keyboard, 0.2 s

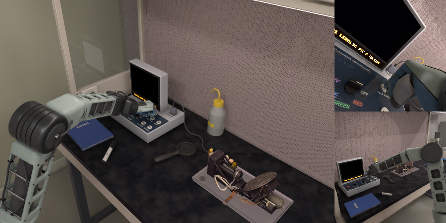R -64 764 1100, 36 91 20, 79 -41 45, 0, tips 18 37 67, 15 41 105, 5 36 63, -8 34 55, -18 32 50. Camera 837, 0 56 83, 100 -1 0

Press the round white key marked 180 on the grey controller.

> d1 f5
